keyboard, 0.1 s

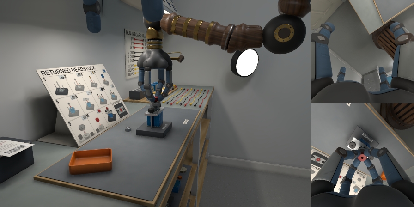R -1 166 830, 1 100 0, -44 0 -90, 21, tips 0 -21 179, 21 -1 178, 0 21 178, -20 -1 178. L -112 -47 249, 0 100 0, 15 0 99, 195, tips 0 110 179, 110 0 179, 0 -110 179, -110 0 179. Base. Camera 322, 0 23 97, 100 0 0

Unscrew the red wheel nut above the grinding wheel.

R> q10 x15
